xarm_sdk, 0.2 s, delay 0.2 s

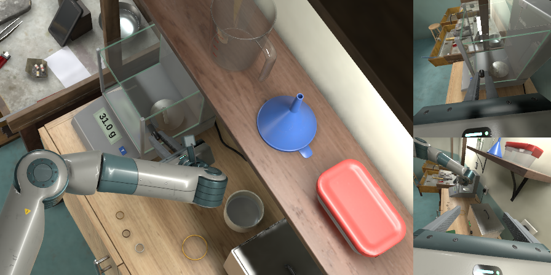R 606 -37 400, 45 81 -38, 89 -43 14, 128. L 677 576 199, 1 77 -64, 100 0 1, 15. Camera 339 70 1720, 27 27 -92, 84 -53 9
right.set_servo_cartesian([605.7, -37.1, 400.1, 160.2, -66.5, 82.7])
right.set_gripper_position(850)
left.set_servo_cartesian([676.7, 575.8, 199.1, 179.5, -50.3, 90.3])
left.set_gripper_position(98)

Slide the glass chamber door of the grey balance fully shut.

right.set_servo_cartesian([604.0, -37.2, 400.6, 159.9, -66.5, 83.0])
left.set_servo_cartesian([673.6, 574.3, 200.6, 179.5, -50.3, 90.3])
left.set_gripper_position(224)
